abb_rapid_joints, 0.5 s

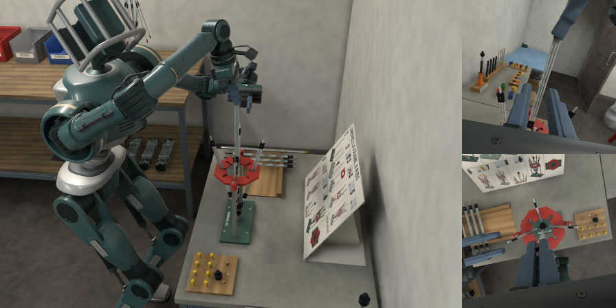R joints 124 12 -89 77 -72 97 57, 473 -3 484, 26 3 -97, 17 -98 2, 4. L joints 40 45 -27 111 -62 48 -42, 467 83 405, 22 -98 -3, -97 -22 4, 21. Torso joints 371. Base. Camera 828 -1163 1149, -25 78 -58, 95 30 -2
T_ROB_R: MoveAbsJ [124.5,11.9,-89.3,77.2,-71.7,97.2,57.0], vmax, fine, tool0;
T_ROB_R: g_MoveTo 3.5;
T_ROB_L: MoveAbsJ [40.2,44.8,-26.5,111.5,-61.8,48.0,-42.1], vmax, fine, tool0;
T_ROB_L: g_MoveTo 21.3;
Set_torso [370.7];
Set_base [0.0,0.0,0.0];

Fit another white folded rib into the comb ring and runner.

T_ROB_R: MoveAbsJ [116.4,19.0,-87.9,88.9,-75.2,89.3,39.9], vmax, fine, tool0;
T_ROB_R: g_MoveTo 0.0;
T_ROB_L: MoveAbsJ [39.5,64.0,-31.1,111.3,-74.4,43.8,-16.9], vmax, fine, tool0;
Set_base [-0.1,0.0,0.0];
